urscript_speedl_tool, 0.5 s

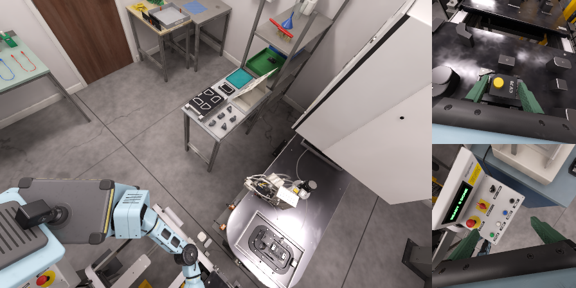R -892 1023 -187, 0 96 -28, -100 0 0, 110. L 178 1261 -486, 53 70 -49, -68 0 -73, 63. Base. Camera 1337, 12 88 46, 99 -14 0

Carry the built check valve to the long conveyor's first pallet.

speedl(in_tool([0.000, 0.000, 0.000, 0.00, 0.00, 0.00]), a=5) # right
rq_move(0) # right
speedl(in_tool([0.059, -0.001, -0.090, 0.00, 0.00, 0.00]), a=5) # left
rq_move(109) # left
set_base([0.000, 0.000, 0.000])
